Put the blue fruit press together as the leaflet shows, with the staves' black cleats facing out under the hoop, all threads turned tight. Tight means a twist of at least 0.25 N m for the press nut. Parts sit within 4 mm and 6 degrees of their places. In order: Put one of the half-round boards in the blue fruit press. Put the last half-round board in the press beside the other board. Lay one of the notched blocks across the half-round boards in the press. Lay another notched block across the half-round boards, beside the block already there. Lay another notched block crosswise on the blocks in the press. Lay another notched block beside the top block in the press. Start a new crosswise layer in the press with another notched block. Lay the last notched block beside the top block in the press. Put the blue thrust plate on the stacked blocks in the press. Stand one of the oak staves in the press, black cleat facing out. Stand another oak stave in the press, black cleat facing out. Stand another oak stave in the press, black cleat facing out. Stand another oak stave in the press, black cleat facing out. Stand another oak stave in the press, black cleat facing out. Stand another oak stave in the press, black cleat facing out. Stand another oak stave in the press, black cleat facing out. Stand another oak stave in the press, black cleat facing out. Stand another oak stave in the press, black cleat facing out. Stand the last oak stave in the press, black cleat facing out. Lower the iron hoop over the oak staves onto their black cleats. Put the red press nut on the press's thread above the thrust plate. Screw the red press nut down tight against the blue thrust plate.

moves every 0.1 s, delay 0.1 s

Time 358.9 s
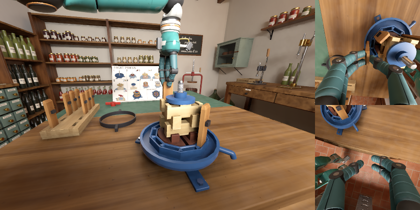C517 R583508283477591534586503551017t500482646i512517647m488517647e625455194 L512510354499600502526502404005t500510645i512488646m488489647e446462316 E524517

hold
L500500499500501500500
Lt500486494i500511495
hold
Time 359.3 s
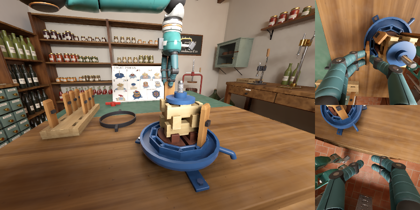C517 R583508283477591534586503551017t500482646i512517647m488517647e625455194 L512510353499600502521502402005t500510645i512488646m488489647e448462316 E524517

hold
hold
L501502495
L502503490
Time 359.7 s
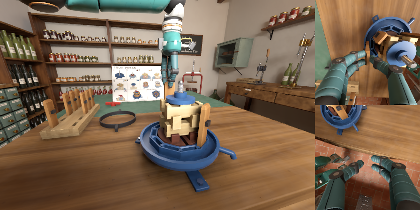C517 R583508283477591534586503551017t500482646i512517647m488517647e625455194 L512510353499600502521502402005t500511645i512488646m488489647e448462316 E524517

L502503487
L502503488500501499500
L501507493
L500512498500500500500
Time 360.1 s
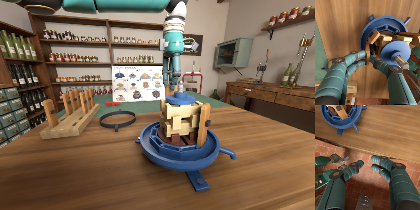C517 R583508283477591534586503551017t500482646i512517647m488517647e625455194 L513512348500600502520502402005t500511645i512488646m488489647e445463316 E524517

L500515500
L501515500
L500512500
L500510500
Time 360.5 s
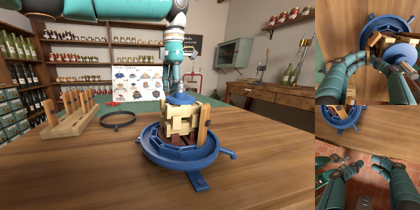C517 R583508283477591534586503551017t500482646i512517647m488517647e625455194 L513518348500600502521502402005t500511645i512488646m488489647e445466316 E524517

L500506501
hold
L500501500
hold
hold
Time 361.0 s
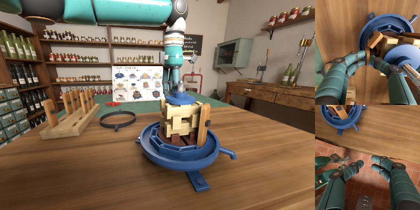C517 R583508283477591534586503551017t500482646i512517647m488517647e625455194 L513520348500600502521502402005t500511645i512488646m488489647e445467317 E524517

Lt500490495i500509496m500509496
L499500501t500496499i500503499m500503499
L499500502t500501500i500499500m500499500
L499500503t500502500i500498500m500498500
L500499502t500503500i500497500m500497500
L500496501t500504500i500496500m500496500
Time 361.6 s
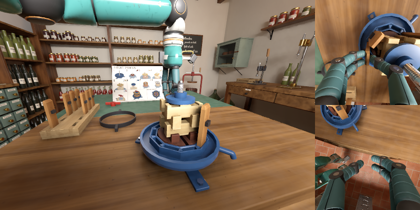C517 R583508283477591534586503551017t500482646i512517647m488517647e625455194 L513520349500600502521502402009t500513646i512487646m488487647e445467317 E524517

L500489500t500505500i500496500m500496500
L498483501500498500500i500498500
L488482503500486501500
L476484507500472501500
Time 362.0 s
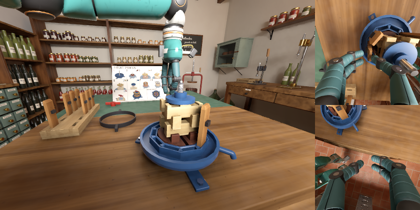C517 R583508283477591534586503551017t500482646i512517647m488517647e625455194 L512515349500600502524502403017t500518646i512483646m488483647e445465316 E524517

L466491510499461501500
L459497512498453502500
L457501513498449502500e472496498
L457501512498449501500
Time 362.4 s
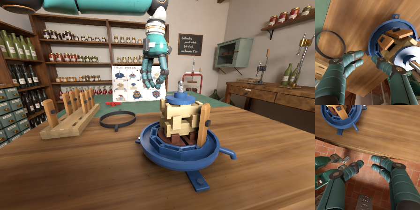C517 R583508283477591534586503551017t500482646i512517647m488517647e625455194 L497512354498600499576501435018t500518646i512483646m488483647e435463316 E524517

L456501513498449501500
L456501513497449501500
L456500513498449500500
L456501512498450499500
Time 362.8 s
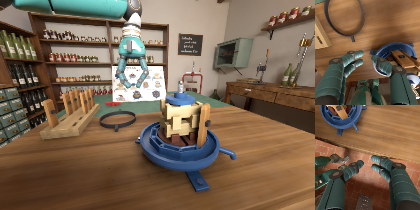C517 R583508283477591534586503551017t500482646i512517647m488517647e625455194 L478512360500600494600500506018t500518646i512483646m488483647e423462315 E524517

L456502512498449499500
L456502512499449499500
L456502512499449499500
L456502512499449498500
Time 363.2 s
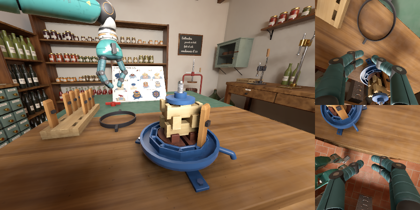C517 R583508283477591534586503551017t500482646i512517647m488517647e625455194 L458513365508600494567499574018t500518646i512483646m488483647e409462311 E524517

L457502512500449498500
L457501512500449499500
L456502512501449499500
L457502512501449498500
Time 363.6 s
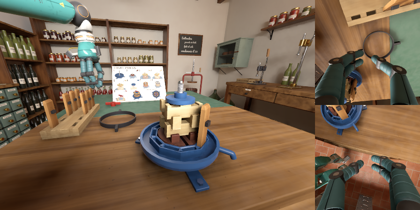C517 R583508283477591534586503551017t500482646i512517647m488517647e625455194 L439514371513599502496499600018t500518646i512483646m488483647e397461305 E524517

L457502511502449498500e481493486
L457502511502450499500
L457502511502449500500
L458503512502449500500
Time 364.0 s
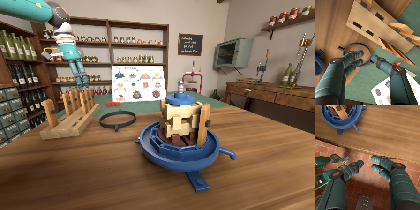C517 R583508283477591534586503551017t500482646i512517647m488517647e625455194 L420515376510599513428498570018t500518646i512483646m488483647e389459299 E524517

L460503512502452500500
L464504511502456500500
L470504509502463501500
L476503507502470501500
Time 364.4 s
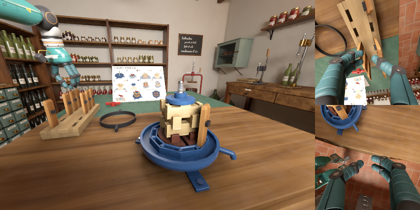C517 R583508283477591534586503551017t500482646i512517647m488517647e625455194 L403516382499598519400497507018t500518646i512483646m488483647e387459297 E524517

L483502505501479501500
L489502503501486501500
L495501502501493500500
L498500501500498500500
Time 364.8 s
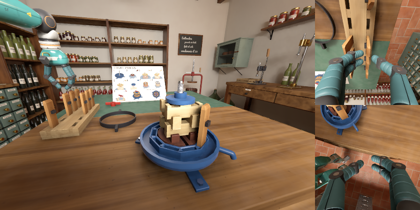C517 R583508283477591534586503551017t500482646i512517647m488517647e625455194 L396517384492598520403497478018t500518646i512483646m488483647e388460298 E524517

L499500500
hold
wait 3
L500504500
L499509501
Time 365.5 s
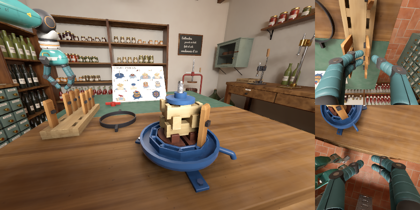C517 R583508283477591534586503551017t500482646i512517647m488517647e625455194 L396517384492598519403497478018t500518646i512483646m488483647e388460298 E524517

L500517501
L500522500
L500519500
L500512500
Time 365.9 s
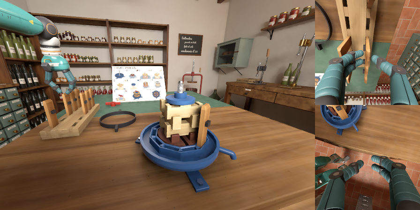C517 R583508283477591534586503551017t500482646i512517647m488517647e625455194 L396524384492598519403497478018t500518646i512483646m488483647e388462298 E524517

L501506500501500500500
hold
hold
hold
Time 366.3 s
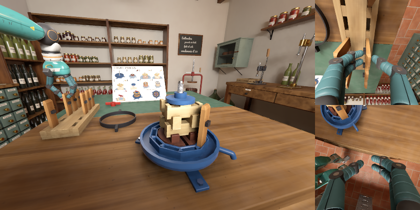C517 R583508283477591534586503551017t500482646i512517647m488517647e625455194 L396527384492598520403497478018t500518646i512483646m488483647e387463298 E524517

Lt500495500i500504500m500506500
L500501500
Lt500495500i500504500
Lt500495500i500504500m500506500
Lt500495500i500504500m500506500
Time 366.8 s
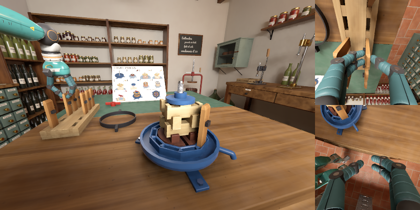C517 R583508283477591534586503551017t500482646i512517647m488517647e625455194 L396527384492598520403497478010t500514646i512486646m488488647e387464298 E524517

L500498500t500500499i500505500m500501499
L500492500t500494497i500503498m500505497
L500484500t500488494i500507496m500509495
L500479500t500483492i500509495m500512495
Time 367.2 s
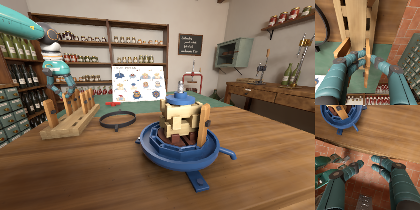C517 R583508283477591534586503551017t500482646i512517647m488517647e625455194 L396526384492598520403497478007t500513646i512489647m488489647e387463298 E524517

L503478497500504500500
L513481487500519499500i500510496
L525484477499534499500t500486494
L534490472499544499500
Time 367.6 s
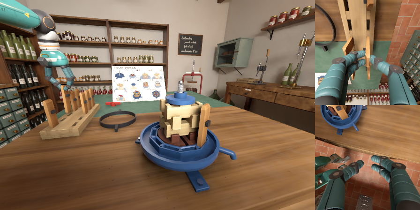C517 R583508283477591534586503551017t500482646i512517647m488517647e625455194 L398517382495598521401497490005t500511645i512489646m488490646e385459296 E524517

L539496473500549499500e489490487
L542498477499552499500
L544497481499553499500
L545498485499552499500
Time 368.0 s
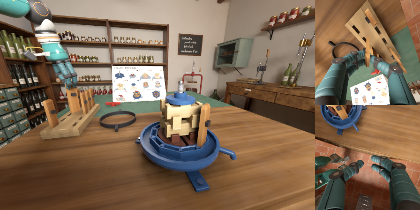C517 R583508283477591534586503551017t500482646i512517647m488517647e625455194 L415514370510598519418498557005t500511645i512489646m488490647e380455290 E524517

L546498488499552499500
L547498489499552499500
L547498489499552499500
L547498490499552499500
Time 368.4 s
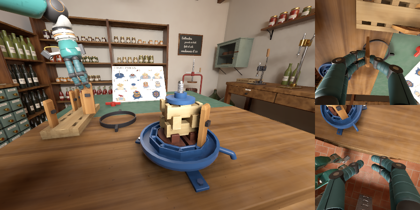C517 R583508283477591534586503551017t500482646i512517647m488517647e625455194 L438513363521598503492499600005t500511645i512489646m488490647e388459298 E524517

L547499490499552500500e534506525
L548499490499552500500e538504524
L548498489499552500500
L548499489499551500500
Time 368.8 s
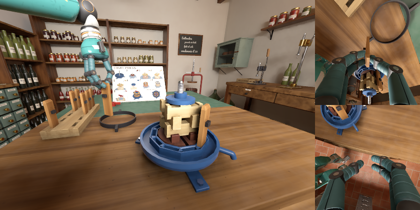C517 R583508283477591534586503551017t500482646i512517647m488517647e625455194 L456513358517598488557500582005t500511645i512489646m488490647e400461306 E524517

L548498490500551499500
L548499490500552500500
L548499489500552500500
L546499489500549500500e548495507
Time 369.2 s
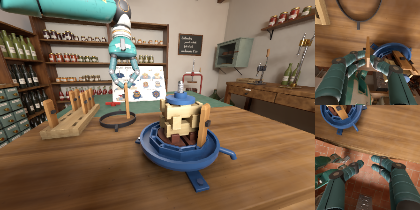C517 R583508283477591534586503551017t500482646i512517647m488517647e625455194 L477512353503598479598501518005t500511645i512489646m488490647e420463314 E524517

L542499490500544500500e544489502
L534498492500537500500
L527498493500530499500
L519501495500521499500e519496499
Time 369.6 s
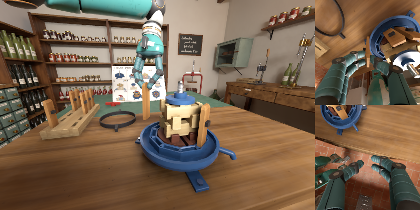C517 R583508283477591534586503551017t500482646i512517647m488517647e625455194 L494511349489598482588502453005t500511645i512489646m488490647e440461316 E524517

L512500497500514500500e512492498
L506499499500507500500e506493499
Le502498500
L500500500
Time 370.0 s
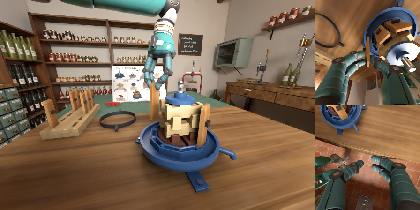C517 R583508283477591534586503551017t500482646i512517647m488517647e625455194 L500511347485598485575502434005t500511645i512489646m488490647e446458315 E524517

hold
hold
hold
hold
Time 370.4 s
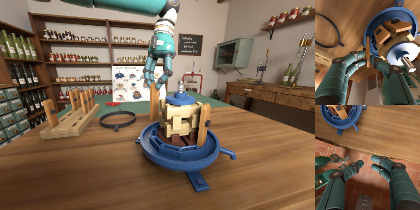C517 R583508283477591534586503551017t500482646i512517647m488517647e625455194 L500511347485598485575502434005t500511645i512489646m488490647e446458315 E524517

L504501496500502500500
L508503493500503500500
L510503491500503500500
L509504492500502500500
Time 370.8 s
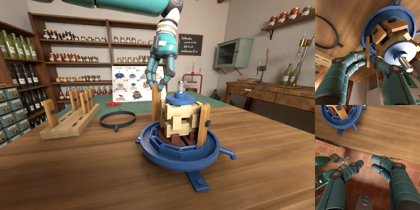C517 R583508283477591534586503551017t500482646i512517647m488517647e625455194 L503512345485598486573502432005t500511645i512489646m488490647e447458315 E524517

L505508495
L501512499500501499500
L499514501499501498500
L499514501498500497500
